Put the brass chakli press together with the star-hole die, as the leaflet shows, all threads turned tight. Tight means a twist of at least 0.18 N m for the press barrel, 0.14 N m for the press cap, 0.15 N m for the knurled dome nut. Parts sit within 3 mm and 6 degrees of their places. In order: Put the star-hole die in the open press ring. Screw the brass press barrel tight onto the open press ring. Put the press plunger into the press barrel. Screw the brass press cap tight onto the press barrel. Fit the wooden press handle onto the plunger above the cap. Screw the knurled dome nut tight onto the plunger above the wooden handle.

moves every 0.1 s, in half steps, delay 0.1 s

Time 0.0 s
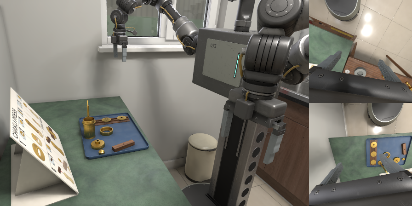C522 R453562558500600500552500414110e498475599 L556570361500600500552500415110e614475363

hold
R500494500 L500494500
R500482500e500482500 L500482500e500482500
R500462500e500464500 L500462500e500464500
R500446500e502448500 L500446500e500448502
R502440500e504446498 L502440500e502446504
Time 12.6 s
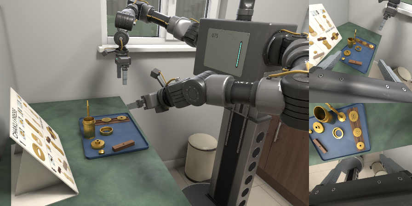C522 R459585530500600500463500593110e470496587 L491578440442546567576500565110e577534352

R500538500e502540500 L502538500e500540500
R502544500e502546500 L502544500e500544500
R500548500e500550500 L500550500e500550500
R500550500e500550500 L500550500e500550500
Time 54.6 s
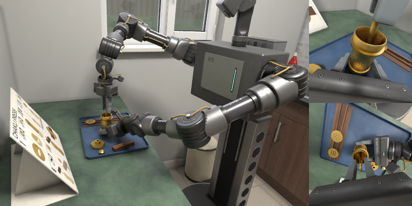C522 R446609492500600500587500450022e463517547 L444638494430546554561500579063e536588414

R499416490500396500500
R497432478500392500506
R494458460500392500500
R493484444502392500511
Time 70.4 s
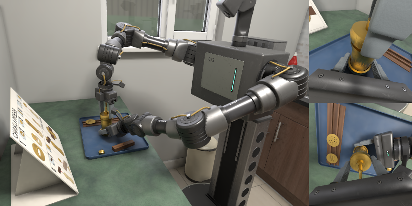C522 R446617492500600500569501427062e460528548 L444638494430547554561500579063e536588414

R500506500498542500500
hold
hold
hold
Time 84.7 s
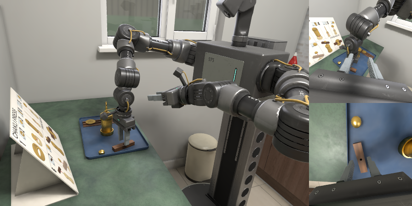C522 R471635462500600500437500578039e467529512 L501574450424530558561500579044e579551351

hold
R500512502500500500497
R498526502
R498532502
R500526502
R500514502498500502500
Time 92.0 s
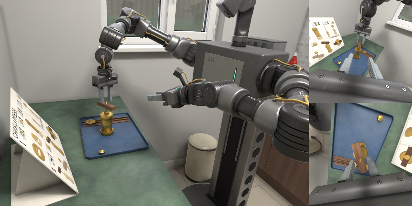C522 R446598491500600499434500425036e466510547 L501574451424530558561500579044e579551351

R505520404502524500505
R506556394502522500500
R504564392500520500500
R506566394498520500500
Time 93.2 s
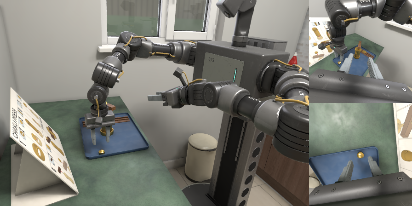C522 R450630448501600501409501459045e470537502 L501574450424530558561500579044e579551351

hold
hold
R502500502
hold
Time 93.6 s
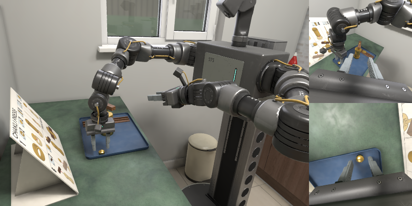C522 R449635448500600500408500462045e470541502 L501574450424530558561500579044e579551351

hold
R502512500500500498492
R502522500
R502530500
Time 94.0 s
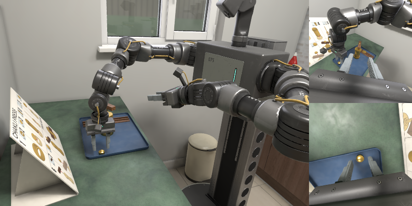C522 R449636448500600500408500462045e470541502 L501574450424530558561500579044e579551351

R500524500
hold
hold
R500500500
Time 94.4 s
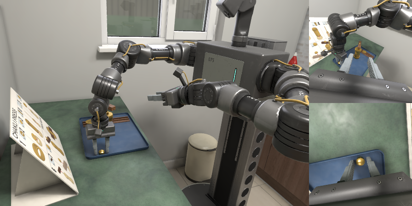C522 R450640448501600500408501462037e470544501 L501574450424530558561500579044e579551351

R500500500500500502481
hold
R500500500500500500500
R500500500
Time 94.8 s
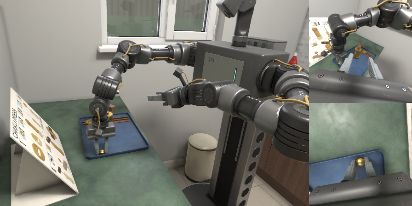C522 R450640448500600500408500462025e470544501 L501574450424530558561500579044e579551351

hold
hold
R502500500500500500490
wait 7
R500474502 L483510513
R500446502 L464522528
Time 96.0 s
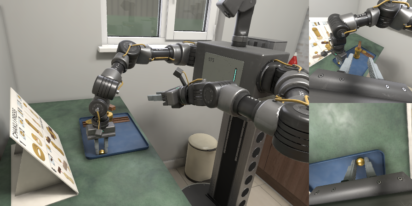C522 R450640448500600500408500462024e470545501 L501574450424530558561500579044e579551351

R500412500 L441538547
R500394502 L429546556500500500497
R500382500 L420554562e422554560
R500378502 L418554563e426552562
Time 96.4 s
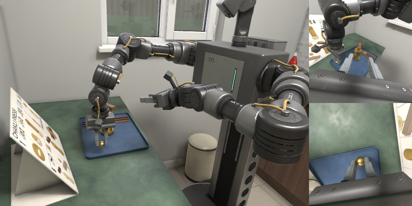C522 R450627448500600500408500462024e470535503 L491580457424530558561500579044e568558357

R502380504 L418554563e430550568
R499382512500498500500 L418554563500500502500e436550571
R496392532500490500500e514420533 L418554563
R491402556500478500500e511412555 L420554564
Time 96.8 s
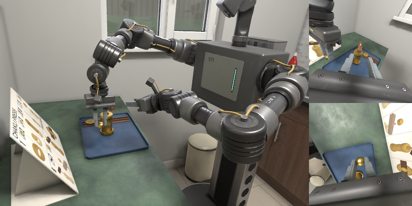C522 R450605449500600500408500462024e472521506 L476590469424530558561500579041e555567369

R487426585500466500500e501422580 L426550560500500500497
R486446603500458500500e492438598 L433544554
R486466613500456498500 L441540547
R484470613502454498500 L450532537
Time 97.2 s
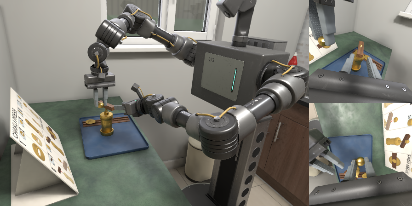C522 R448591460499600500415499448024e472507520 L463598479425529559561500579038e545574383

R483474615502454500500 L462524528
R484478611502454500500 L475516519500500500479
R487508595500452500500 L487506509
R490542574500450500500
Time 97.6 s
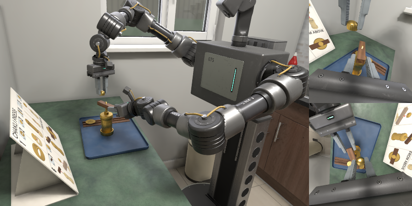C522 R444585484500600500436500423024e471500539 L454604486425530559561500579024e541577392

R494564542500456500500
R495562518502468500500
R498538502 L500502500500500500490
R502516498500494500500
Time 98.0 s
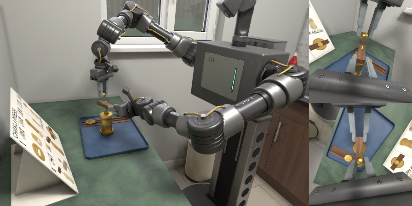C522 R442594494500600500460500408024e469504548 L453604486424529559561500579023e541578392

R502502498
hold
L498502502
hold
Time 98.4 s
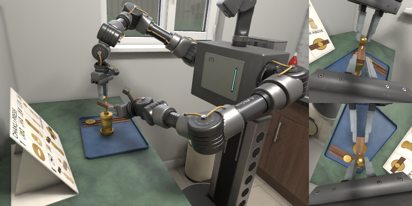C522 R443596494500600500463500407024e468505547 L454604486424529559561500579023e541578392

hold
R510502495
R521506491
R521512491
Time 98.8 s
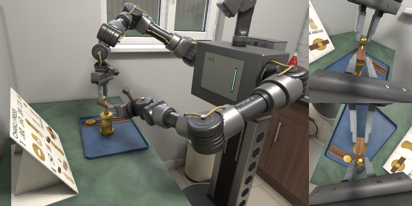C522 R443596494500600500463500407024e468505547 L453604486424529559561500579023e541578392

R512516495
R504518498e490520501
R500518500e490522503
Re492518504
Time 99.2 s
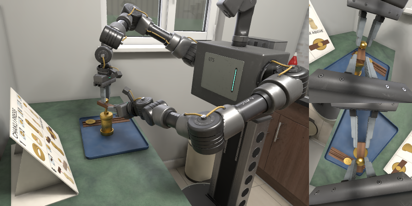C522 R446599492500600500463500407024e467507547 L453604486424529559561500579023e541578392

hold
R498506502
R498506502
hold
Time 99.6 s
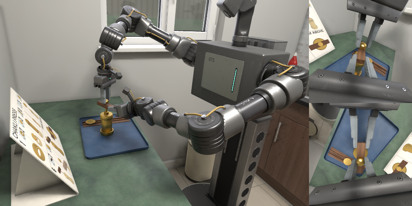C522 R446600492500600500463500407024e466509547 L454605486424529559561500579023e541578392

R500506502500526500500
R502508502500570500500
R502508502500610500500
R502508502500630498500
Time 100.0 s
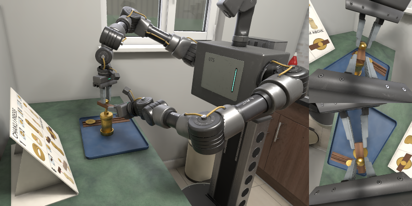C522 R446600492499600500440500420024e466510548 L454605486424529559561500579023e541578392

R500508502500634498500
R500508502500634498500e492520504
R500508502500634498500e496510502
R500508502500634498500e500500500
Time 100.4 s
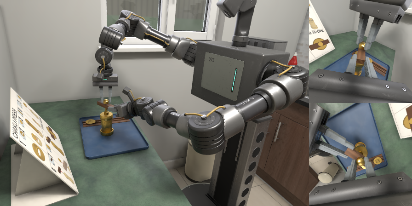C522 R446600492500600500400500491024e464514549 L454605486424529559561500579023e541578392

R500508502500634498500e498504502
R500508502500636498500e498506502
R500508502500636500500e500502502
R500508502500636500500e498506502
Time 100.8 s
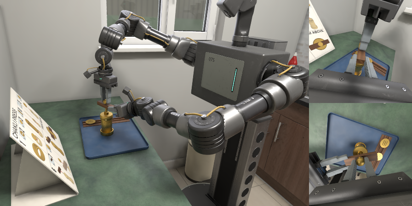C522 R446600492500600500428500569024e464514549 L454605486424529559561500579023e541578392

R500508502500634498500e500500500
R500508502500634498500e500500502
R500508502500634498500e498506500
R500508502500636498500e498504500
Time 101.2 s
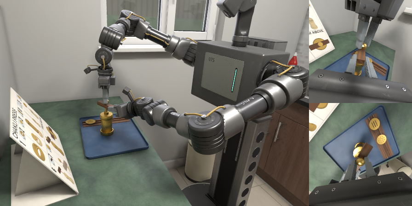C522 R446600492500600500505500600024e464513549 L454605486424529559561500579023e541578392

R500508502500634498500e498504498
R500508502500634498500e498506500
R500508502500634498500e500502498
R500508502500636498500e500502500
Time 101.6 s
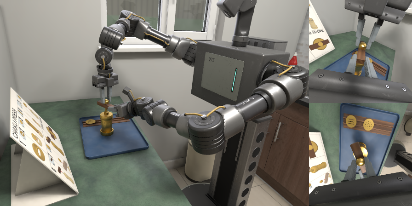C522 R446600492500600500579500562024e464514549 L454605486424529559561500579023e541578392

R500508502500634498500e498504502
R500508502500634498500e498504500
R500508502500634498500e498502500
R500508502500634498500e496510502
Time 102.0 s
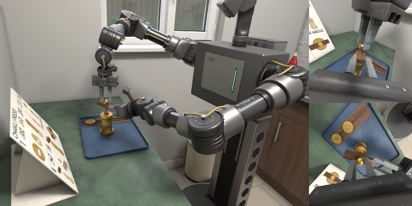C522 R446600492500600500598500481024e464514549 L454605486424529559561500579023e541578392

R500508502500634498500e498506500
R500508502500634498500e500502500
R500508502500610498500e500502500
R500508502500564498500
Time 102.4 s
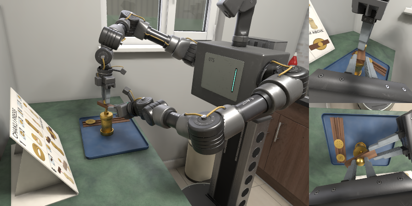C522 R446600492500600500551500414024e464514549 L454605486424529559561500579023e541578392

hold
hold
R500508502500502500500
hold
hold
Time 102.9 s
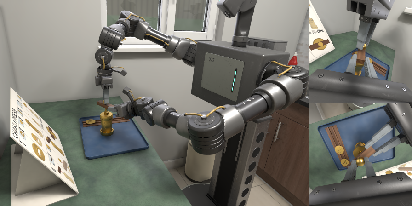C522 R446600492500600500535500406024e464514549 L454605486424529559561500579023e541578392

R500504502500500498511
R502502502500492498500
R502500502500452500500
R500500502500406500500e506484496
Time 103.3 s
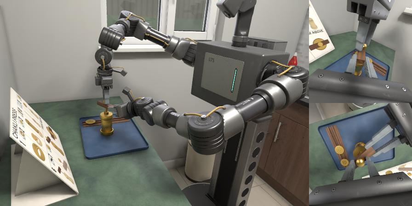C522 R446600492500600500538500407035e464514549 L453604486424529559561500579023e541578392

R500498500500374500500
R500500500500364500500
R500500500500364502500e508480494
R498500502500364502500
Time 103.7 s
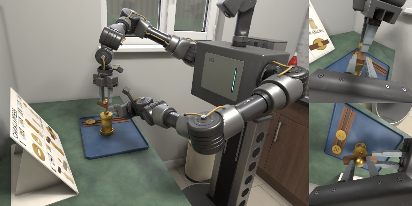C522 R447600492500600500592500461035e465512548 L453604486424529559561500579023e541578392

R500500500500364500500e502492496
R500500500500364500500
R500500500500362500500e498504502
R498500502500364500500
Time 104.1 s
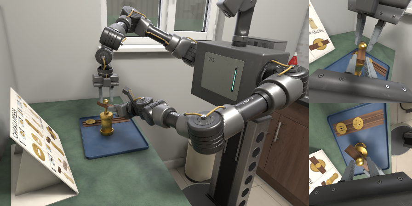C522 R446600492500600500589500546035e466509548 L453604486424529559561500579023e541578392

R500500500500364500500
R500500500500364502500e500502500
R500500500500364502500
R500502502500366500500e498506504
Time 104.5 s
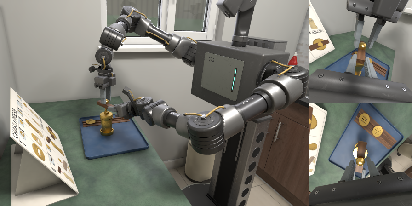C522 R447600492500600500522500598035e466509547 L453605486424529559561500579023e541578392

R498500500500364500500
R500500500500364500500
R500500500500364500500e498502502
R500500502500364500500
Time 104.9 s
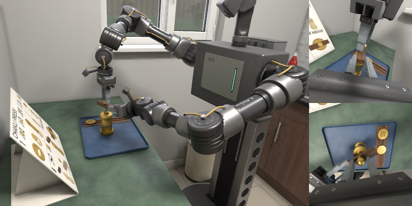C522 R446600492500600500439500580035e466509547 L453604486424529559561500579023e541578392

R498502502500364500500
R498500500500370500482e500502502
R500500500500412500500
R500500500500458500500
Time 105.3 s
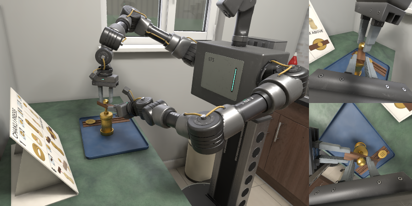C522 R446600492500600500400500508034e466509547 L453604486424529559561500579023e541578392

hold
hold
hold
R502502500500508500500
R502502500500548500490
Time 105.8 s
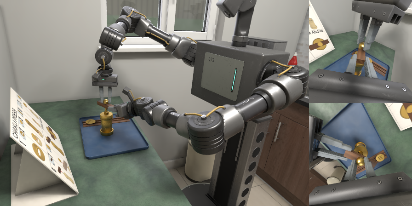C522 R446600492500600500400500498024e466510547 L454605486425529559562500579023e541578392

R500504500500594500500
R500506500498628500500
R500508500498636500500
R500508502498638500500
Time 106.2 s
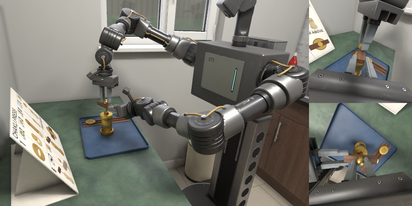C522 R446600492500600500410500545023e465512548 L454605486424529559561500579023e541578392

R500508502500638498500e498506500
R500508502500638498500e500500498
R500508502500638498500e498504498
R500508502500638498500e498504498
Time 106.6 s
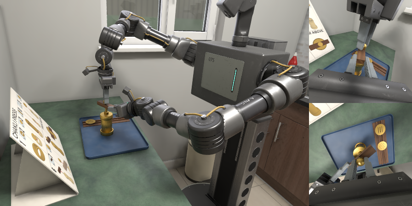C522 R446600492500600500477500597023e464514549 L454605486424529559561500579023e541578392

R500508502500638498500e498504498
R500508502500636498500e498504498
R500508502500638498500e500500498
R500508502500638498500e498504500
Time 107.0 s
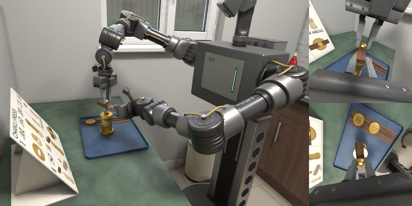C522 R446600492500600500560500580023e464514549 L454605486424529559561500579023e541578392

R500508502500638498500e498506500
R500508502500638498500e500502500
R500508502500638498500e498506498
R502508502500640498500e498504500
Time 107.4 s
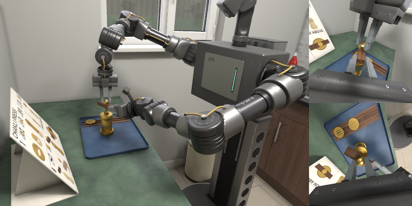C522 R446600492500600500600500506023e464514549 L454605486424529559561500579023e541578392

R500508502500638498500e498502500
R502508502500638498500e498506500
R502508502500630498500e496514502
R502508502500590498500e496514502
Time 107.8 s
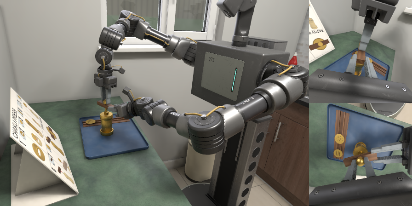C522 R446600492499600500568500427023e464514549 L454605486424529559561500579023e541578392

hold
hold
hold
R500504502500502498512
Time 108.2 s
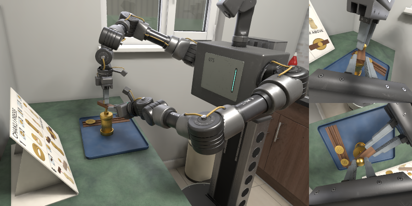C522 R446600492500600500535500406023e464515549 L454605486425529559561500579023e541578392

R500502502500494498500
R500500502500452500500
R500498500500406500500
R500498500500374500500e506480494
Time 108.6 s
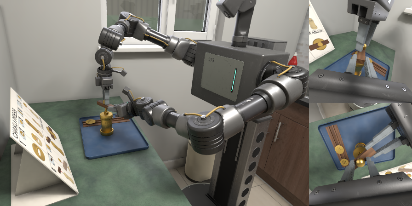C522 R446601493500600500543500410035e464515549 L453604486424529559561500579023e541578392

R500500500500366500500
R500500500500362500500
R500500500500362500500e510478495
R498500500500364502500
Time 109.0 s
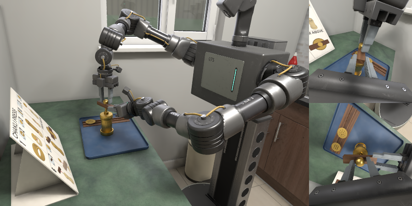C522 R446600493500600500596500471035e465512548 L453605486424529559561500579023e541578392

R498498500500364502500e504492498
R500500500500362500500
R500500500500364500500
R500502502500364500500e500500500
